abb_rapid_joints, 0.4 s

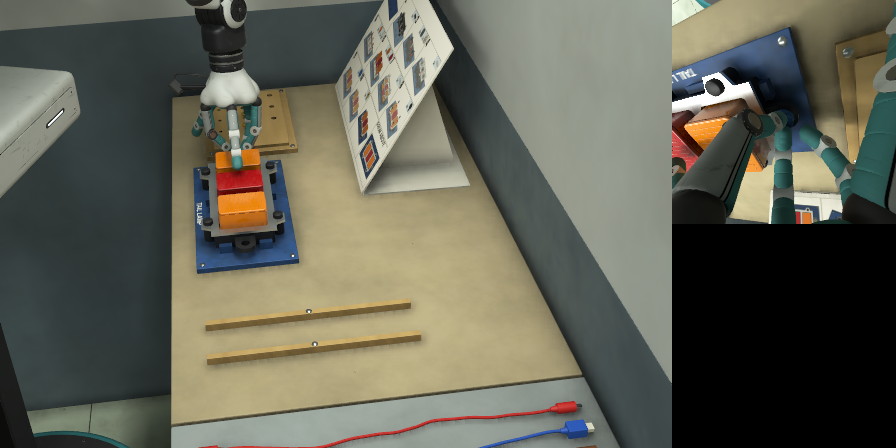R joints -60 43 104 -15 40 33, 339 405 50, 8 -19 -98, 78 63 -6, 11, tips 0 -9 147, 112 -36 129, 15 20 146, -5 6 146, -112 -36 129. Torso joints 770. Base. Camera 882 -985 901, -21 80 -57, 97 23 -3
MoveAbsJ [-60.1,43.3,104.3,-14.5,40.4,32.6], vmax, fine, tool0;
g_MoveTo 11.5;
Set_thumb [0.0,-8.7,146.7];
Set_index [112.4,-36.5,129.3];
Set_middle [14.6,20.1,146.3];
Set_ring [-5.1,5.7,146.1];
Set_little [-112.5,-36.3,129.4];
Set_torso [770.0];
Set_base [0.0,0.0,0.0];

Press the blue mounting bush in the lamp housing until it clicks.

MoveAbsJ [-60.1,42.2,104.9,-14.3,41.0,32.2], vmax, fine, tool0;
g_MoveTo 10.6;
Set_thumb [0.0,-5.2,145.8];
Set_index [112.2,-36.5,129.5];
Set_middle [14.2,19.6,146.3];
Set_ring [-3.1,9.2,147.7];
Set_little [-112.1,-36.3,129.6];
Set_base [-0.1,0.0,0.0];
